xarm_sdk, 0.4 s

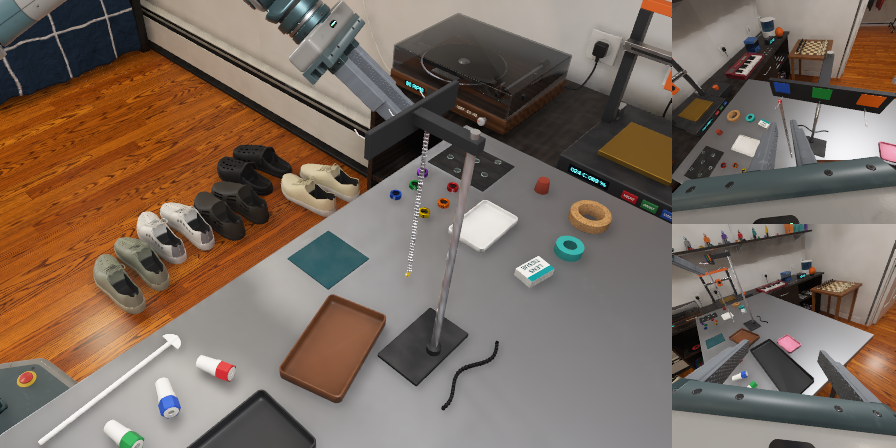R 642 -73 270, 62 66 -43, 60 -75 -28, 128. L 737 566 371, 75 19 -63, 24 -97 0, 24. Camera 1073 -98 838, -41 61 -68, 83 56 1
right.set_servo_cartesian([642.2, -73.4, 270.2, -146.8, -58.9, 9.5])
right.set_gripper_position(850)
left.set_servo_cartesian([736.8, 565.7, 370.7, 179.9, -51.0, 14.1])
left.set_gripper_position(159)

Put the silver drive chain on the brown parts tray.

right.set_servo_cartesian([642.4, -73.6, 270.1, -146.7, -59.0, 9.4])
left.set_servo_cartesian([770.4, 573.0, 363.5, 180.0, -51.0, 14.0])
